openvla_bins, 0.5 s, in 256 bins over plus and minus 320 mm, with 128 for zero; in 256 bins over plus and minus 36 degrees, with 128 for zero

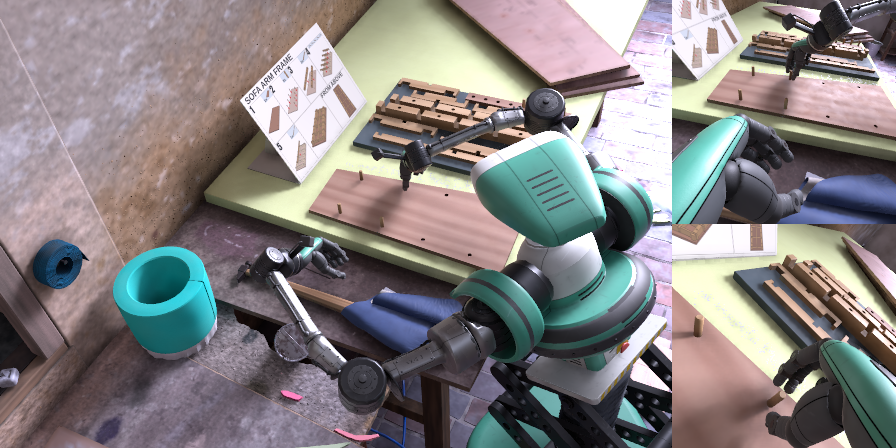R 193 -120 2002, -3 66 75, 10 -74 66, 28, tips 15 26 124, 24 68 126, 6 68 126, -10 40 66, -22 39 59. L 12 101 1689, 75 49 45, -4 71 -70, 31, tips 15 -24 124, 22 -70 126, 4 -70 125, -13 -71 121, -27 -72 109. Base. Camera 1445, -12 -69 -71

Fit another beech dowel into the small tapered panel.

131 108 115 128 127 123 74 128 128 128 128 128 128 128 128 128 128 128 128 128 128 128 128 128 128 128 128 128 84 128 128 128 128 128 128 128 128 128 128 128 128 128 128 128 128 128 128
